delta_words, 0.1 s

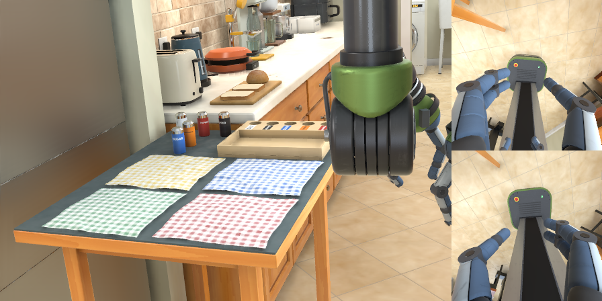R 352 397 861, 0 100 0, 99 0 17, 55, tips 0 -36 146, 12 35 147, -12 35 147. L 319 398 1051, -1 100 1, 99 1 16, 55, tips 0 37 145, 12 -35 147, -12 -35 147. Base. Camera 525, -3 29 96, 100 9 0

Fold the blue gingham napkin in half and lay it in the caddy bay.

R left 1 near 1 open 1t500500500i500500500m500500500 L left 1 near 1 open 1t500500500i500500500m500500500 B510489514
